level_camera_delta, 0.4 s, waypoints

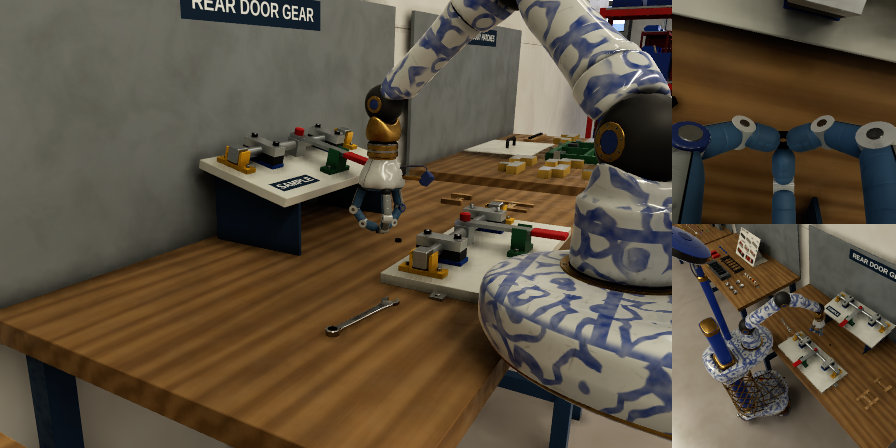R 88 322 1116, -1 100 0, -77 -1 -64, 8, tips 0 -12 131, 10 5 131, -11 6 132. Base. Camera 376, 0 26 96, 100 0 0

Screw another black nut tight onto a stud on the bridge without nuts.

R616485591501466500492t500504498i495498497m505496497 B500500500
